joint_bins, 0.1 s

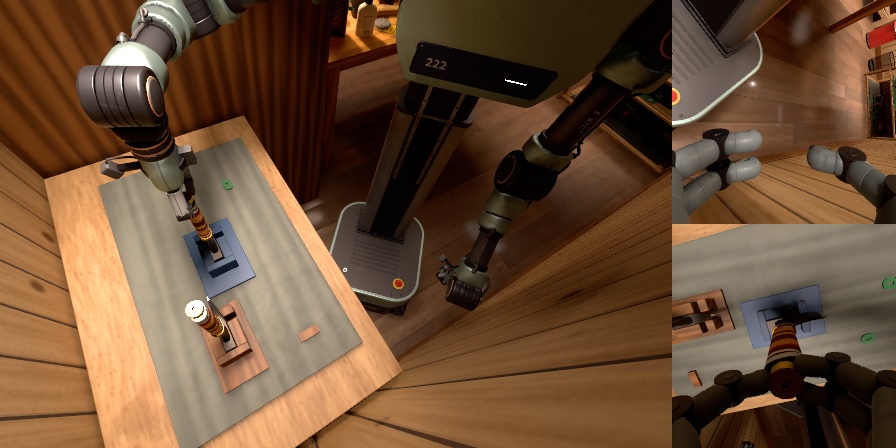R joints 3 68 112 70 -102 166, 409 -451 1031, 0 0 -100, -82 -57 0, 15, tips 0 -17 129, 12 15 130, -12 15 130. L joints 4 -6 44 -15 -95 -31, 175 218 624, -70 18 -69, -50 56 66, 33, tips 0 26 130, 12 -24 130, -12 -25 130. Torso joints 784. Base. Camera 665 -149 1547, -49 -4 -87, -24 97 9

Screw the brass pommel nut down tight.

128 128 128 128 128 117 27 128 126 128 128 129 129 128 129 129 128 128 128 128 128 128 66 128 128 128 128 128 128 128 128 128 128 128 128 128
